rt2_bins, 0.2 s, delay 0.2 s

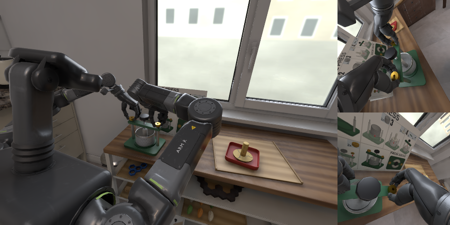R 585 -45 156, 0 1 -100, 87 -50 -1, 22, tips 15 28 124, 24 64 125, 6 66 125, -10 41 57, -21 41 52. L 586 112 154, 0 1 -100, -32 95 1, 21, tips 16 -30 124, 23 -67 125, 6 -65 124, -10 -41 57, -21 -40 52. Base. Camera -25 -341 539, 84 33 -43, 38 -93 3

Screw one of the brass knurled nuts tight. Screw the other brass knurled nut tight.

0 129 128 128 129 128 128 236 128 127 128 128 128 128 128 128 128 128 128 128 128 128 128 128 128 128 128 128 128 238 129 124 127 128 130 127 128 130 127 128 126 127 128 127 127 128 128 128
